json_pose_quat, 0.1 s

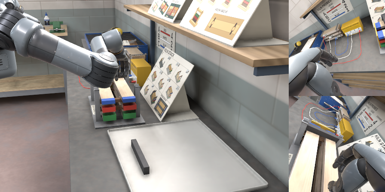R 598 -122 201, 1 1 -100, 86 51 2, 31, tips 16 23 124, 26 71 125, 6 70 125, -15 70 121. L 481 397 337, 0 0 -100, -100 0 0, 96, tips 17 13 122, 29 -106 123, 6 -107 125, -18 -107 121. Camera -332 -1139 625, 69 63 -36, 67 -74 0
{"right": {"position": [0.598, -0.122, 0.201], "rotation": [0.003, 0.495, 0.869, 0.008], "gripper": 0.031, "thumb": [0.016, 0.023, 0.124], "index": [0.026, 0.071, 0.125], "middle": [0.006, 0.070, 0.125], "ring": [-0.015, 0.070, 0.121]}, "left": {"position": [0.481, 0.397, 0.337], "rotation": [0.001, 0.707, -0.707, 0.000], "gripper": 0.096, "thumb": [0.017, 0.013, 0.122], "index": [0.029, -0.106, 0.123], "middle": [0.006, -0.107, 0.125], "ring": [-0.018, -0.107, 0.121]}}

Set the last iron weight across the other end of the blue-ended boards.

{"right": {"position": [0.572, -0.168, 0.187], "rotation": [0.000, 0.559, 0.829, 0.005], "gripper": 0.032, "thumb": [0.017, 0.023, 0.124], "ring": [-0.014, 0.070, 0.121]}, "left": {"rotation": [0.000, 0.707, -0.707, 0.000]}}
